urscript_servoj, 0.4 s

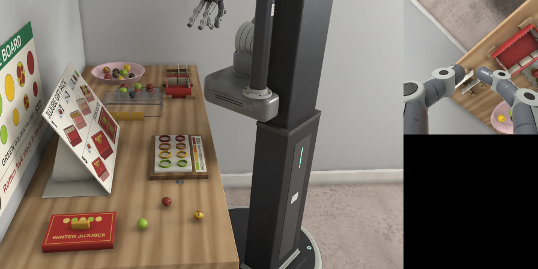R joints 94 51 92 104 -82 99 -112, 471 -275 286, 0 0 -100, 0 100 0, 14, tips 0 -20 176, 30 124 157, 0 17 178, -30 124 157. Torso joints 759. Base. Camera -709 1180 738, 57 -67 -47, -75 -66 2
servoj([1.6459, 0.8859, 1.6045, 1.8237, -1.4251, 1.7268, -1.9566])
rq_move(232)
set_thumb([0.000, -0.020, 0.176])
set_index([0.030, 0.124, 0.157])
set_middle([0.000, 0.017, 0.178])
set_ring([-0.030, 0.124, 0.157])
set_torso([0.759])
set_base([0.000, 0.000, 0.0000])

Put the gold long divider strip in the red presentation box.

servoj([1.6426, 0.8729, 1.6212, 1.8491, -1.4071, 1.7178, -1.8549])
set_thumb([0.000, -0.020, 0.175])
set_index([0.030, 0.125, 0.157])
set_ring([-0.030, 0.125, 0.157])
set_base([0.000, 0.000, -0.0008])
